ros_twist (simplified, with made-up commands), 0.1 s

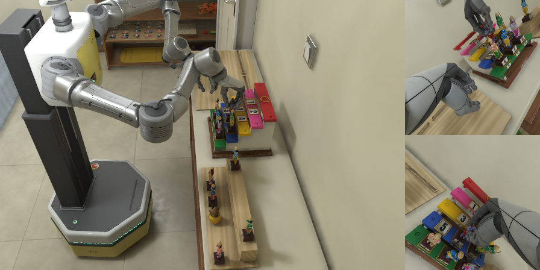R 690 -74 176, -3 -10 -99, 98 18 -4, 9, tips 16 38 134, 25 62 135, 7 62 135, -11 57 131. L 590 125 101, 20 -7 -98, -93 31 -21, 27, tips 15 -29 134, 25 -72 135, 6 -73 135, -11 -73 131. Base. Camera 606 -1189 1045, -2 73 -68, 100 4 1

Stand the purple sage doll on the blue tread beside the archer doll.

right_twist: {linear: {x: -0.014, y: -0.020, z: -0.003}, angular: {x: 0.22, y: -0.15, z: 0.00}}
right_gripper: {position: 0.000}
right_thumb: {thumb_x: 0.000, thumb_y: 0.000, thumb_z: 0.000}
right_index: {index_x: 0.000, index_y: 0.000, index_z: 0.000}
right_middle: {middle_x: 0.000, middle_y: 0.000, middle_z: 0.000}
right_ring: {ring_x: 0.000, ring_y: 0.000, ring_z: 0.000}
left_twist: {linear: {x: -0.001, y: -0.004, z: 0.001}, angular: {x: 0.00, y: 0.00, z: 0.00}}
left_gripper: {position: 0.027}
left_thumb: {thumb_x: 0.000, thumb_y: 0.000, thumb_z: 0.000}
left_index: {index_x: 0.000, index_y: 0.000, index_z: 0.000}
left_middle: {middle_x: 0.000, middle_y: 0.000, middle_z: 0.000}
left_ring: {ring_x: 0.000, ring_y: 0.000, ring_z: 0.000}
cmd_vel: {linear: {x: 0.000, y: 0.000}, angular: {z: 0.00}}
